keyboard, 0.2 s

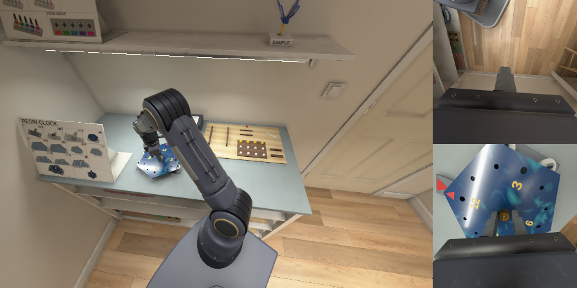R -306 633 464, 0 100 0, 36 0 -93, 28. L -386 434 -267, 0 100 1, -13 1 -99, 0. Base. Head -54 49. Camera 686, 0 75 66, 100 0 0

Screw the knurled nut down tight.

R> q22
